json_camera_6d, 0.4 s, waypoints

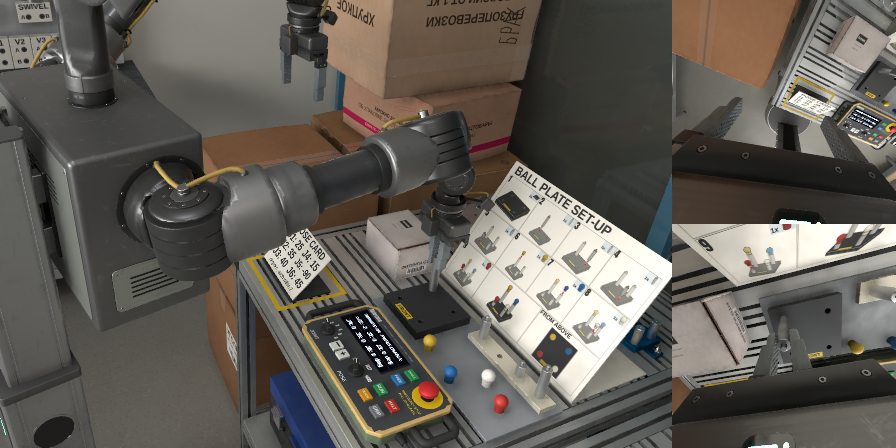R 211 76 1330, -7 85 53, 44 50 -75, 17. L -73 -297 1378, -6 85 53, 61 45 -65, 110. Base. Camera 862, 6 -85 -53
{"right": {"position": [0.211, 0.076, 1.330], "rotation": [0.896, -0.183, 0.405, 0.439, 0.501, -0.746], "gripper": 0.017}, "left": {"position": [-0.073, -0.297, 1.378], "rotation": [0.792, -0.282, 0.541, 0.607, 0.454, -0.652], "gripper": 0.110}, "base": [0.000, 0.000, 0.000]}

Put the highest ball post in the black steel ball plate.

{"right": {"position": [0.211, 0.077, 1.331], "rotation": [0.896, -0.184, 0.404, 0.439, 0.504, -0.744], "gripper": 0.036}, "left": {"position": [-0.073, -0.297, 1.377], "rotation": [0.793, -0.282, 0.541, 0.607, 0.454, -0.653], "gripper": 0.110}, "base": [0.000, 0.000, 0.000]}
